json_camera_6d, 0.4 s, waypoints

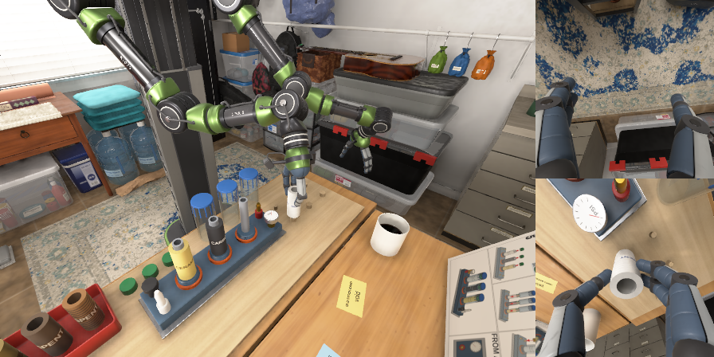R 74 48 675, 1 81 59, -23 -57 79, 31, tips 0 -24 145, 12 24 147, -12 24 147. L 393 -75 1108, 0 81 59, -55 -49 68, 126, tips 0 75 145, 12 -74 147, -12 -74 147. Base. Camera 1383, -1 -81 -59
{"right": {"position": [0.074, 0.048, 0.675], "rotation": [-0.972, 0.145, -0.184, -0.234, -0.570, 0.787], "gripper": 0.031, "thumb": [0.000, -0.024, 0.145], "index": [0.012, 0.024, 0.147], "middle": [-0.012, 0.024, 0.147]}, "left": {"position": [0.393, -0.075, 1.108], "rotation": [-0.835, 0.327, -0.442, -0.550, -0.489, 0.677], "gripper": 0.126, "thumb": [0.000, 0.075, 0.145], "index": [0.012, -0.074, 0.147], "middle": [-0.012, -0.074, 0.147]}, "base": [0.000, 0.000, 0.000]}

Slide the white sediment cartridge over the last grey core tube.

{"right": {"position": [0.043, -0.012, 0.605], "rotation": [-0.972, 0.144, -0.185, -0.234, -0.571, 0.787], "gripper": 0.016, "thumb": [0.000, -0.016, 0.143], "index": [0.012, 0.017, 0.145], "middle": [-0.012, 0.015, 0.144]}, "left": {"position": [0.393, -0.076, 1.108], "rotation": [-0.835, 0.327, -0.442, -0.550, -0.489, 0.677], "gripper": 0.126, "thumb": [0.000, 0.075, 0.145], "index": [0.012, -0.074, 0.147], "middle": [-0.012, -0.074, 0.147]}, "base": [0.000, 0.000, 0.000]}
